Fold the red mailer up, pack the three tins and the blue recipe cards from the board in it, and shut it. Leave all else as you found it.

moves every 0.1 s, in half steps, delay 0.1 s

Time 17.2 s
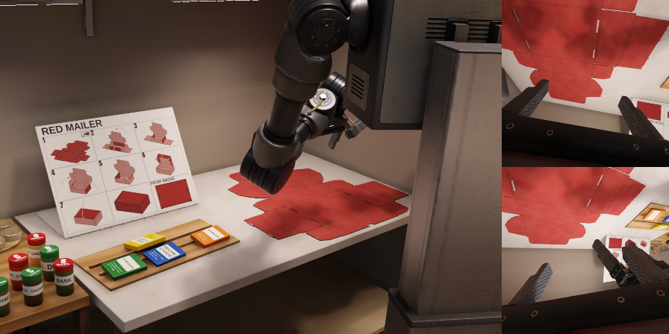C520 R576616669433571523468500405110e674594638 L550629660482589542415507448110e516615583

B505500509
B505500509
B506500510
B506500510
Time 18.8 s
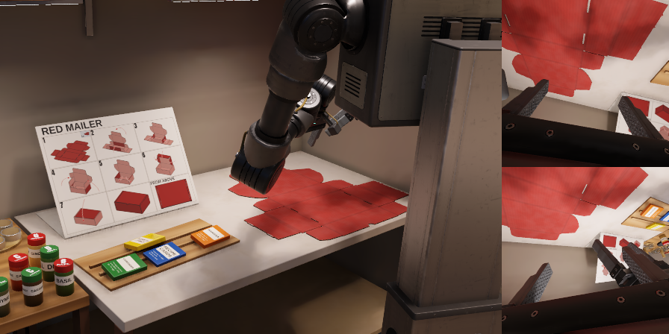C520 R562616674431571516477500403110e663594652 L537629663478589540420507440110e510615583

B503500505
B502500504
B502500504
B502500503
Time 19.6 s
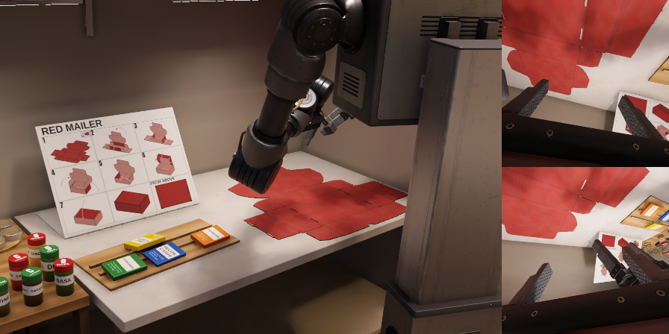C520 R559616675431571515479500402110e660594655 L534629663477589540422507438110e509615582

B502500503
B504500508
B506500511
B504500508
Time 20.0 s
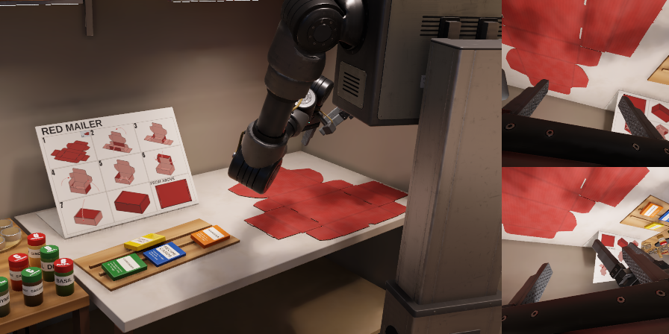C520 R556616676431571514481500402110e658594658 L532629663476589539423507437110e508615582

hold
hold
hold
hold
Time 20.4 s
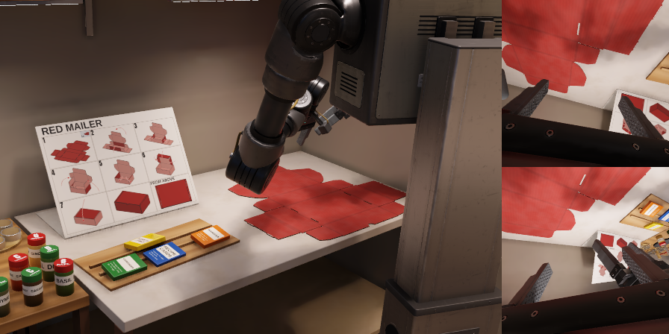C520 R555616676431571513482500402110e657594658 L531629663476589539423507437110e508615582

hold
hold
hold
hold
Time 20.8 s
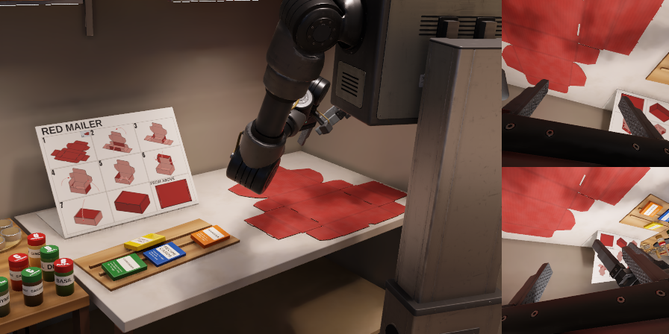C520 R555616676431571513482500402110e657594658 L531629663476589539423507437110e508615582

hold
R526520528506514498460e537498499
R553542555510528497460e565508485
R568554569513534497460e573524467
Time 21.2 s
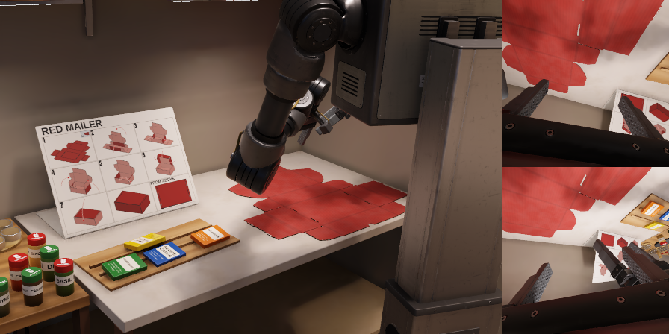C520 R560620681433571522473504404105e663594657 L531629663476589539423508437110e508614582

R570554567513534497460e564532455
R567550564512534496460
R562548561506534495500
R557546557498532494500
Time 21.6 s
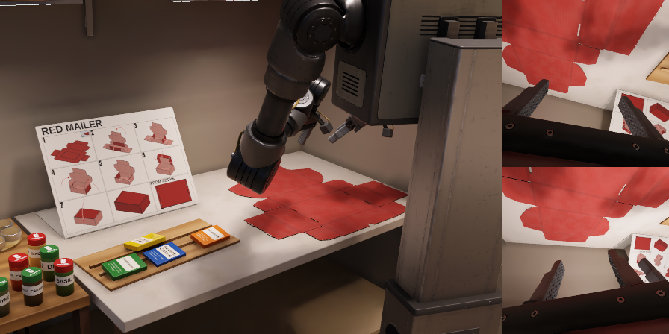C520 R572629693441571540454511412054e674600650 L532629663476589539423507437110e508615582

R553542552491530495500
R550538548485526494500
R545536541477524493500
R539532538472524494500
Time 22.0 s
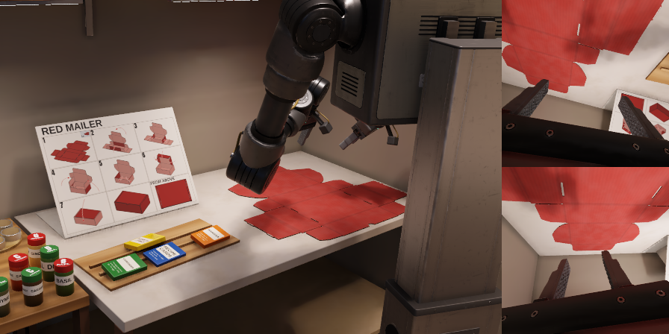C520 R583638703453576544438507422050e675599650 L531629663476589539423507437110e508615582

R538532536471524492500
R538532536471522492500
R534528534472520494500
R524518522482514496500
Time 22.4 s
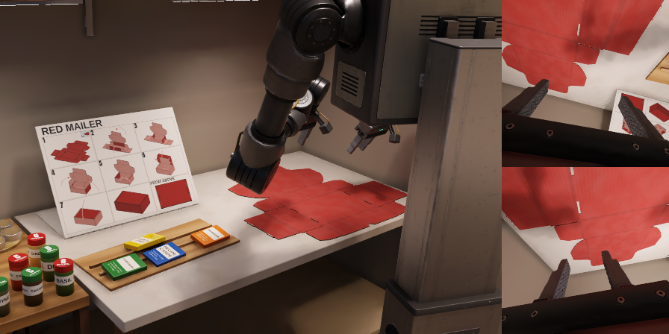C520 R591645711463586534426495433050e669596655 L531629663476589539423507437110e508615582

hold
hold
R499498498500500500500
hold
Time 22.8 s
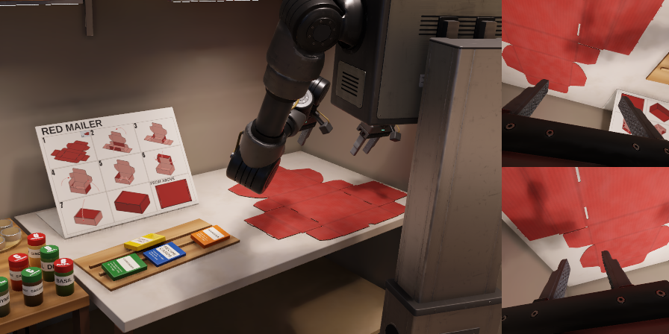C520 R593646713465589531423492437050e668595656 L531629663476589539423507437110e508615582

Re492506496
R500500503e478522482
R500500500e466534469
Re458538462
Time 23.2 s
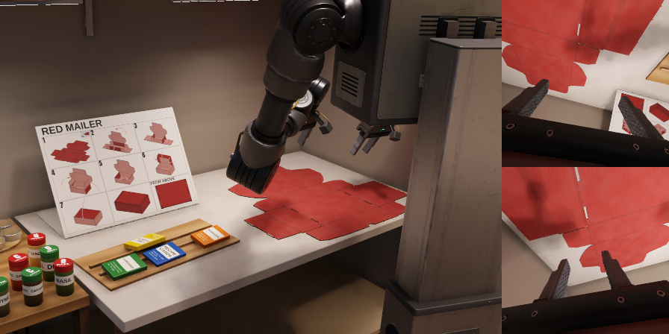C520 R593646713465589531423492437050e664599653 L531629663476589539423507437110e508615582

Re454536460
Re449532461
Re448528462
Re448526462
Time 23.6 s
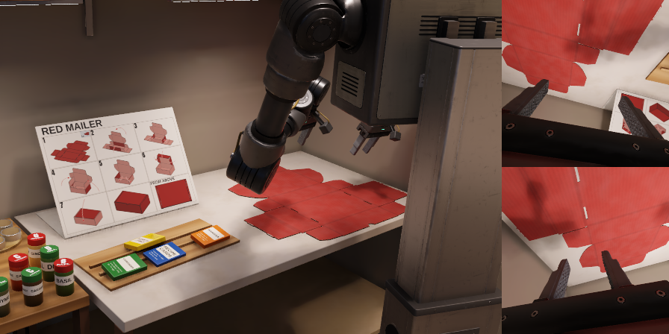C520 R593646713465589530423492436050e654606645 L531629663476589539423507437110e508615582

Re446522463
Re450518465
hold
hold
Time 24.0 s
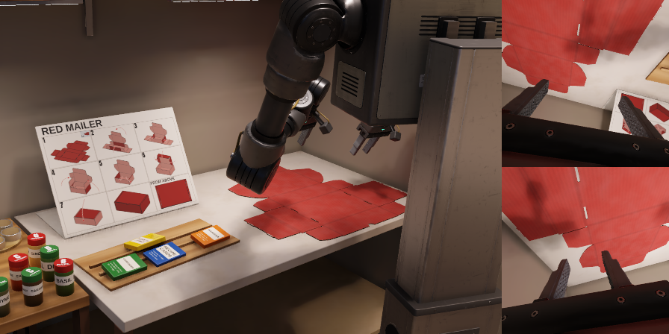C520 R593646712465589530423492436050e645609639 L531629663476589539423507437110e508615582

hold
R508534494502500496495 L512546499498500501460
R514568489502500493500 L522590496494500502460
R518586484503500490500 L528614494492500503460
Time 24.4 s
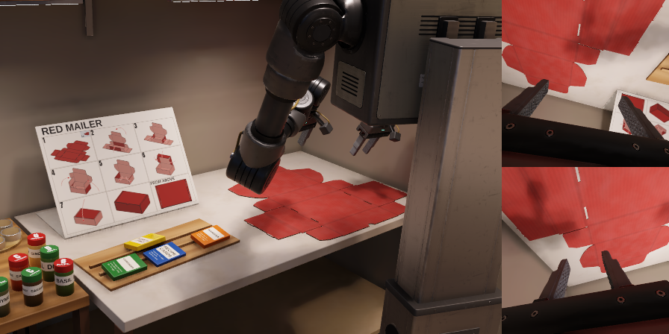C520 R594653711468589531423494436045e650611637 L533638663476589538423506436099e507615581

R517582487504500492500 L529612495494500502460
R516582485502500493500 L528614494494500502461
R514576489504500495500 L528612494494500502500
R508564494502500496500 L522602496
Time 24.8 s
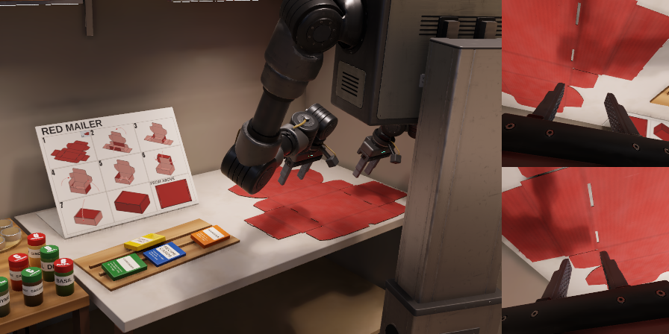C520 R597669709473590533423499436045e659612634 L539661662473590533423501436046e506614583

R503552498 L516590498497502500500
R500538500 L508574497
R500524500 L503554498
R500516500 L500536497
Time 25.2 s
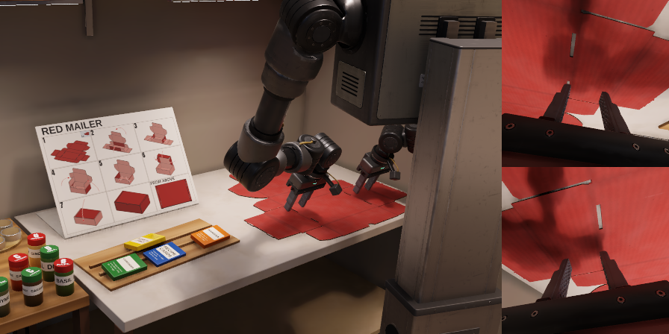C520 R598677709473591533423500436045e659612634 L541676662473591532423500436046e507614584

R498514497500502500500 L499524498
R490510487500506500500 L483512501500506500500
R480506477500512500500 L464510503500512500500
R471506469500514500500 L448510502500514500500
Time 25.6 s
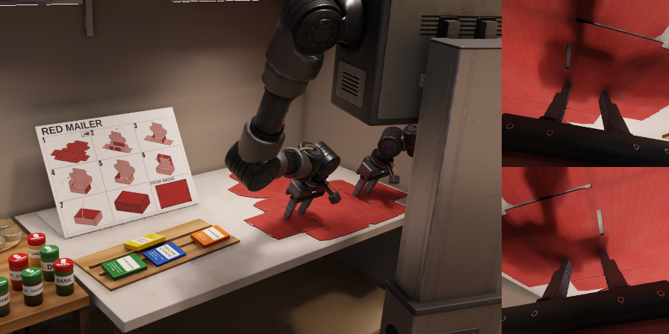C520 R597679707474590534421500439045e658613632 L540679662474591534421500439046e506613583

R470506468500514500500 L444510500498514501500
R471506469500514500500 L443510501498514501500
R471506469499514498500 L447510503500514500500
R471506469497514500500 L446510502500514500500
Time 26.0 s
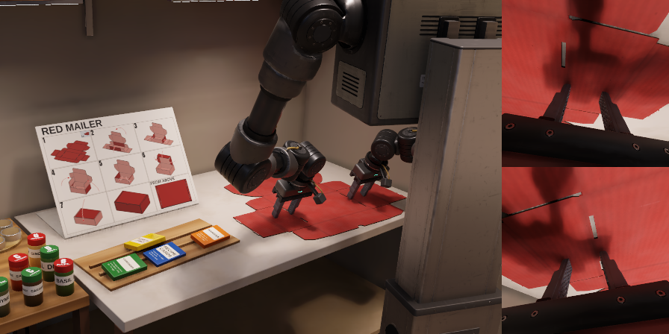C520 R592679701477590537415500447045e657615627 L530679662478591536415500447045e500613579

R474506472497514500500 L449510499498514501500e469492486
R482506483 L462510499
L477510500
hold
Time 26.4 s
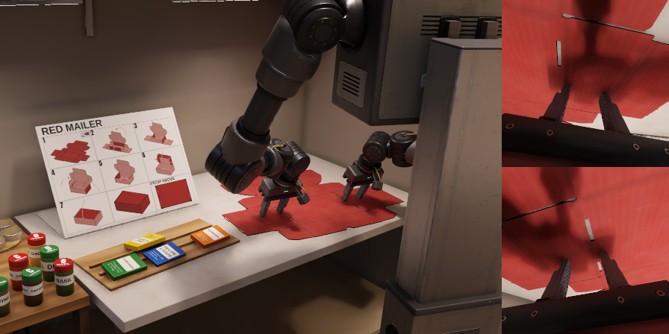C520 R588679697480590538411500454045e655616625 L523679662480591538412500453045e496612577

R500506500
hold
R500496500 L493502501
R500480500 L493486501
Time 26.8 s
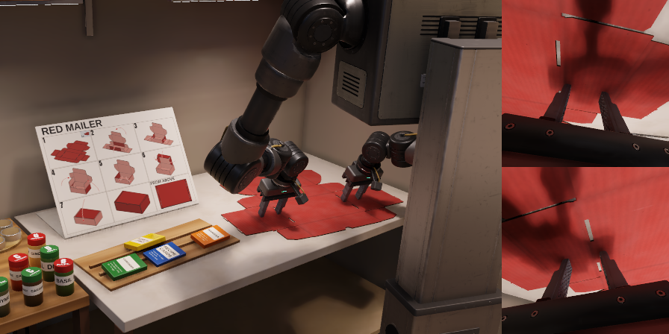C520 R588679697480590538411500453045e655616625 L523679662480591538412500453045e496612576

R497472522 L484478512499500498500
R493480553497498500500 L470478530501498494500
R492492582496498498500 L454490548501496492500
R491498596494496499500 L444498561500496490500
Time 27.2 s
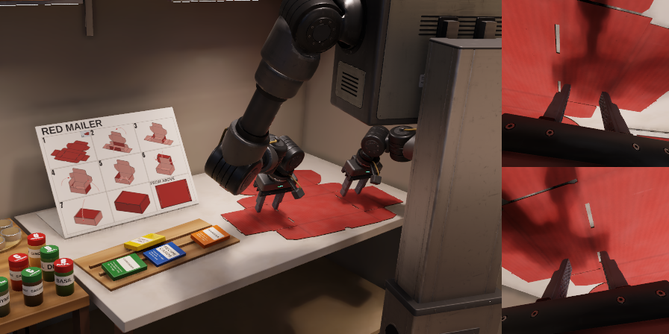C520 R587675703480591536412499453045e650613631 L519675666482591537412502453046e498613577

R489502594494496499500 L444504561499496488500
R492506582494496499500 L454510548498498491500
R494512555 L472514529501498494500
R500518526 L489520511
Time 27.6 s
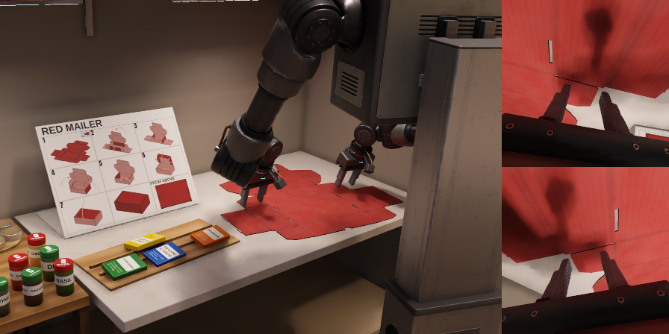C520 R585677723480593532413498451045e640603646 L508678678488592536413508451046e499610585

R500520503500500500500 L497518502
R502510499
L500506500
hold
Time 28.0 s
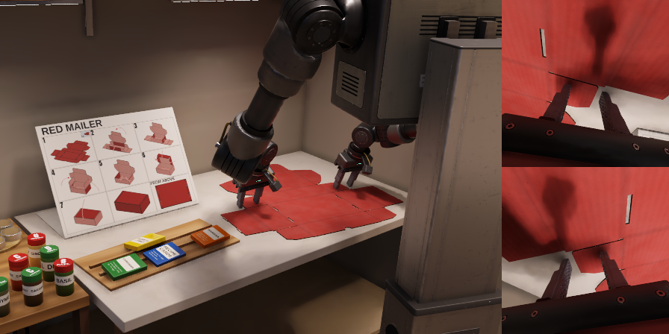C520 R585679723480593532413498451045e639602647 L508679678488592537414508450046e499610586

hold
R498512501 L508504507
R496520501 L517504512
R497520500 L523504517
